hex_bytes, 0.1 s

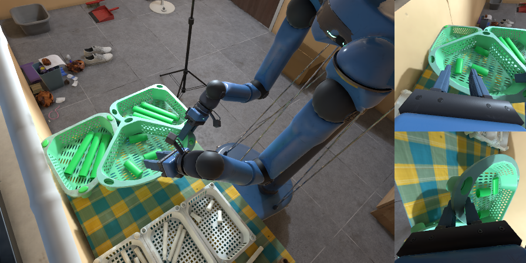R 45 789 536, -46 76 -46, -51 -65 -56, 25. L -52 683 365, -69 62 36, 62 25 75, 44. Base. Camera 922, 10 81 58, 99 -13 0

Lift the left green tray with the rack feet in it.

7E67FC7EB80F7DE82DFFF81480C80C7ED7F9875897800800800
